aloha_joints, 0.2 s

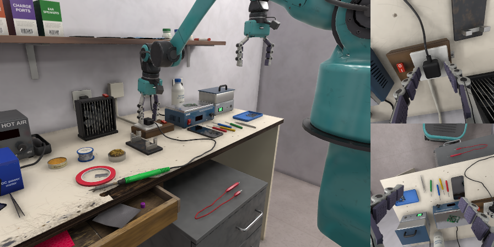R joints -8 28 121 0 90 16, 574 -102 273, 0 0 -100, 14 99 0, 116. L joints 7 67 129 -1 80 10, 751 273 67, 16 4 -99, -29 96 0, 56. Torso joints 203. Camera -146 590 347, 84 -46 -31, -48 -88 1
[0.122, 1.175, 2.244, -0.024, 1.404, 0.176, 0.48, -0.139, 0.491, 2.120, 0.000, 1.570, 0.275, 1.00, 0.203]

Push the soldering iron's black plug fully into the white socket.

[0.122, 1.169, 2.239, -0.024, 1.405, 0.176, 0.48, -0.139, 0.491, 2.120, 0.000, 1.570, 0.275, 1.00, 0.203]
